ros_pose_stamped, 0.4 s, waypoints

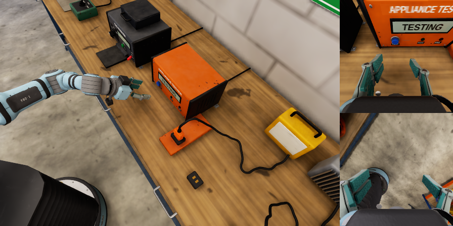R 521 -388 867, 0 0 -100, 0 -100 0, 120. L 439 534 944, 54 53 -66, 70 -71 0, 68. Camera 617 54 1603, -6 51 -86, 98 18 4
right_pose: {position: {x: 0.5205, y: -0.3876, z: 0.8670}, orientation: {x: -1.000, y: 0.000, z: 0.001, w: 0.000}}
right_gripper: {position: 0.1200}
left_pose: {position: {x: 0.4392, y: 0.5342, z: 0.9441}, orientation: {x: -0.842, y: -0.347, z: -0.382, w: 0.157}}
left_gripper: {position: 0.0675}

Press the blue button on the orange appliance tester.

right_pose: {position: {x: 0.5209, y: -0.3877, z: 0.8671}, orientation: {x: -1.000, y: 0.000, z: 0.000, w: 0.000}}
left_pose: {position: {x: 0.4275, y: 0.5231, z: 0.9530}, orientation: {x: -0.842, y: -0.346, z: -0.383, w: 0.156}}
left_gripper: {position: 0.0847}
